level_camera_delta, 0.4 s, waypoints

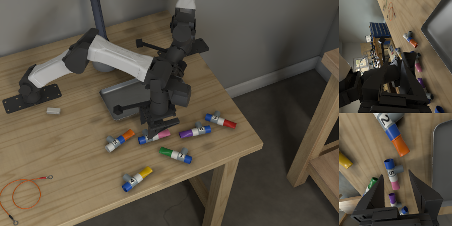R -25 1291 948, 0 100 -2, -37 2 93, 64. L -29 1174 1045, -45 43 -79, 33 90 30, 34. Camera 2139, 3 78 62, 100 -4 0

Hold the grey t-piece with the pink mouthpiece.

R501531499500500501500 L500500500
